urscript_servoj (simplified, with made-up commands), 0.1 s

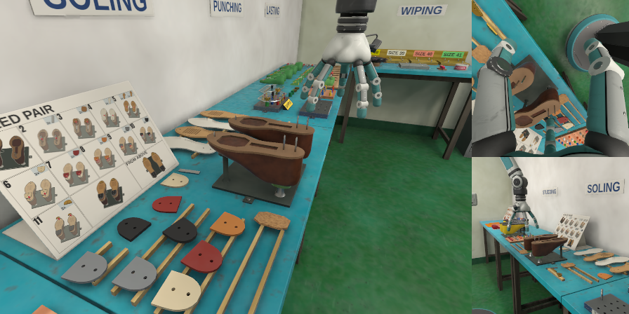R joints 46 32 119 0 29 -136, 374 -322 1033, 0 0 -100, 0 100 0, 158, tips 0 -90 147, 85 -28 147, 53 73 147, -53 73 147, -85 -28 147. Torso joints 873. Base. Camera 356 332 1209, 36 -80 -48, -92 -40 -1
servoj([0.7995, 0.5567, 2.0792, -0.0009, 0.5071, -2.3668])
rq_move(0)
set_thumb([0.000, -0.090, 0.147])
set_index([0.085, -0.028, 0.147])
set_middle([0.053, 0.073, 0.147])
set_ring([-0.053, 0.073, 0.147])
set_little([-0.085, -0.028, 0.147])
set_torso([0.873])
set_base([0.000, 0.000, 0.0000])

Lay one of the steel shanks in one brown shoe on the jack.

servoj([0.8008, 0.5798, 2.0395, -0.0012, 0.5247, -2.2998])
rq_move(12)
set_thumb([0.000, -0.082, 0.147])
set_index([0.078, -0.025, 0.147])
set_middle([0.048, 0.066, 0.147])
set_ring([-0.048, 0.066, 0.147])
set_little([-0.078, -0.025, 0.147])
